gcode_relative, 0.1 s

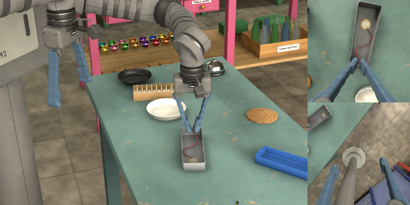R 400 -115 258, 0 0 -100, 15 -99 0, 124. L 556 192 41, 0 0 -100, -86 -50 0, 4. Camera 1148 -917 770, -48 75 -46, 85 53 -4

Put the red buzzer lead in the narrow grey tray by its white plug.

T2 G91 G1 X0.0 Y-0.2 Z-3.1 A0.0 B0.0 C0.0 S0.3
